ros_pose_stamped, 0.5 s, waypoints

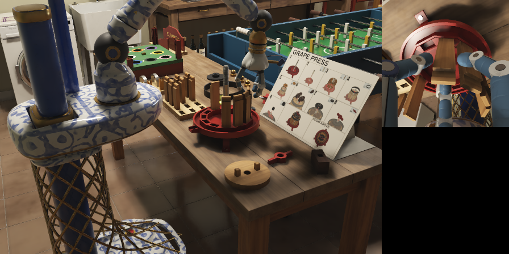R 500 -179 173, -6 8 -99, -87 -48 1, 39, tips 0 -27 146, 23 14 146, -25 14 147. Base. Camera -315 -1265 707, 41 79 -45, 88 -48 -4
pose: {position: {x: 0.5002, y: -0.1789, z: 0.1729}, orientation: {x: -0.860, y: 0.507, z: 0.046, w: 0.021}}
gripper: {position: 0.0392}
thumb: {thumb_x: 0.0000, thumb_y: -0.0272, thumb_z: 0.1461}
index: {index_x: 0.0231, index_y: 0.0138, index_z: 0.1463}
middle: {middle_x: -0.0249, middle_y: 0.0143, middle_z: 0.1470}
base: {forward: 0.0000, left: 0.0000, turn_left: 0.000}

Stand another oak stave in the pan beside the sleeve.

pose: {position: {x: 0.5015, y: -0.1332, z: 0.2498}, orientation: {x: -0.947, y: 0.318, z: 0.039, w: 0.007}}
gripper: {position: 0.0401}
thumb: {thumb_x: 0.0000, thumb_y: -0.0274, thumb_z: 0.1461}
index: {index_x: 0.0239, index_y: 0.0142, index_z: 0.1465}
middle: {middle_x: -0.0245, middle_y: 0.0141, middle_z: 0.1467}
base: {forward: -0.0002, left: 0.0001, turn_left: 0.000}
